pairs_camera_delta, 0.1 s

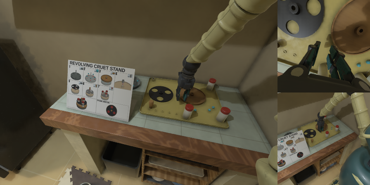R 268 25 794, -1 77 64, 99 8 -8, 32. Base. Camera 596, 0 -77 -64

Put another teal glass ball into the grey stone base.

position x=+41 y=+16 z=-18 rotation rx=-0.3 ry=+0.2 rz=-0.2 | base forward=+0 left=+0 turn_left=+0.0
